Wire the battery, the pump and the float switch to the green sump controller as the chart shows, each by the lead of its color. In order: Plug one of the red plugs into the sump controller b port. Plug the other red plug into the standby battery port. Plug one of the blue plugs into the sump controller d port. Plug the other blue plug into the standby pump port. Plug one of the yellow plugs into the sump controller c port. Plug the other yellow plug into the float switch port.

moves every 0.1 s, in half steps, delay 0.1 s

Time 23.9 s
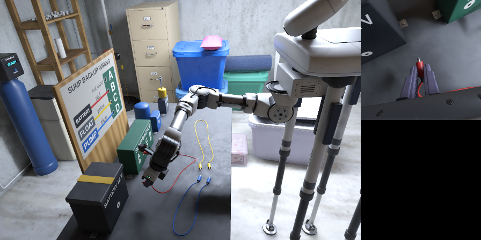C531 R452681427457588518537499593013e510626503

R455512406498476501500
R458512429498480501500
R461512449498486501500
R467512473500490500500
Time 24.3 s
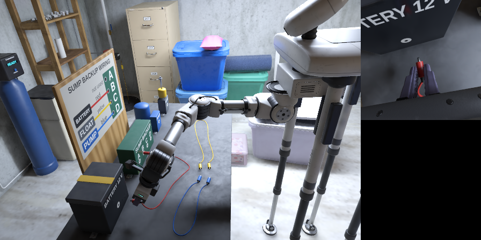C531 R444684408454588510521500598013e509629486

R477508488
R488506497
hold
hold
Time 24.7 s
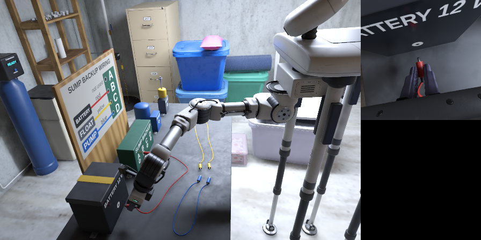C531 R440685406454588509518500598013e509631481

hold
R493500505
R488500507
R482500508
R480500504
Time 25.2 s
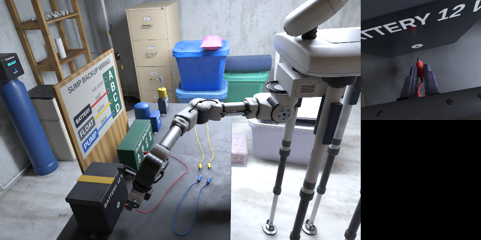C531 R439685406454588509518500598013e509631481

R480500504
R482500503
R484500503
R486500502
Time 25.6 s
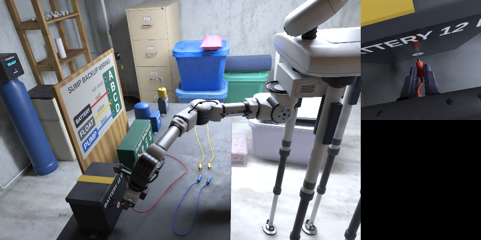C531 R435685407454588509518500598013e510632479

R487500501
R486498502
R482500503
R479500502
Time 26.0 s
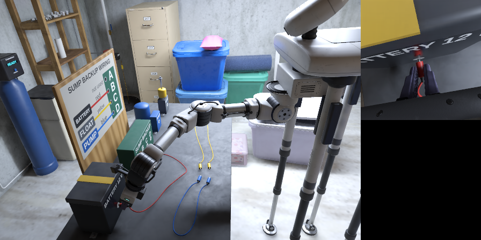C531 R433685408455589509519500598013e510632478

R476500504
R476500504
hold
hold
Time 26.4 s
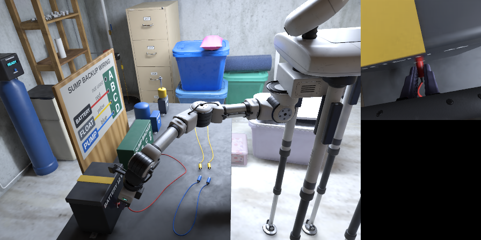C531 R432685408456589509519499598013e510633476

R491500500
R500500500
R502500499
hold
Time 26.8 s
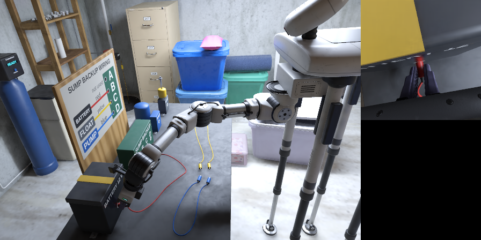C531 R432685408455589509519500598013e510632477

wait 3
R501498497
R503498497
hold
hold
R503498497498500501511
hold
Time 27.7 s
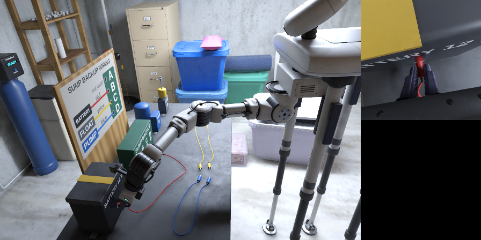C531 R432685408454588509519500598013e510632478

hold
hold
hold
hold
R503494501500500500506
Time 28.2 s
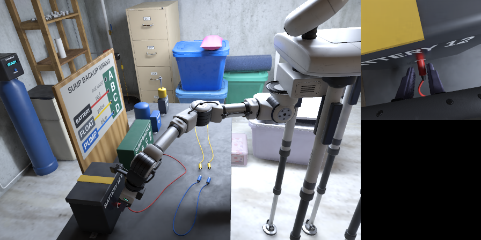C531 R432685407454588508519501598024e510632478

R507484501
R521466504
R540448511
R564440522502510499500e501464548
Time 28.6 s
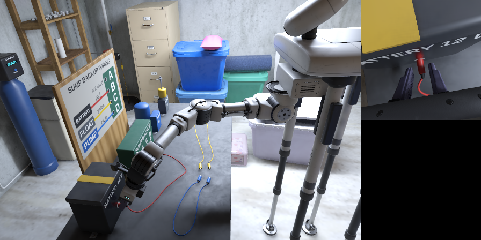C531 R434682408453588508519501598030e510630480

R588446536502526499500
R600464546500542500500
R601480552500552500500
R595492553499560498500
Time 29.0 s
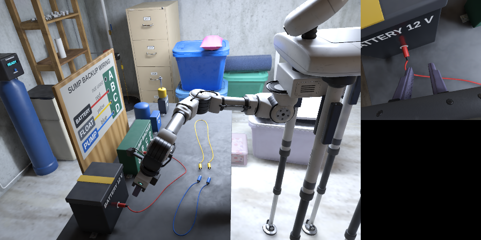C531 R450672414455588515533501594030e510623489

R591500548501564497500e506480513
R586506548501566497500e508470508
R583508547502566499500e511462506
R582510547500566500500e510464509
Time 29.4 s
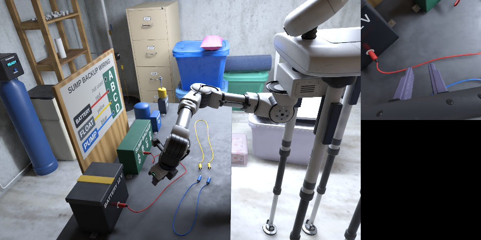C531 R468671424465588532568501573030e511618493

R579514546500566500500e506482513
R577518547499568498500e503490518
R576522544501568497500e508482518
R573522543501568497500e508482523
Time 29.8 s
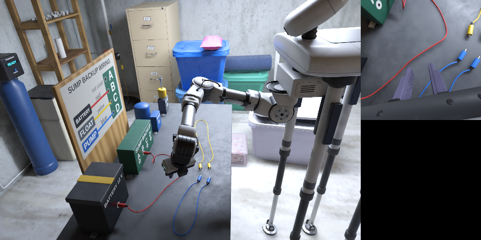C531 R483674434482588544593501536030e512613497

R571524543500566500500e505492531
R566528541500562500500e501504539
R557530536499554498500e502506536
R547530528499546498500e500512530
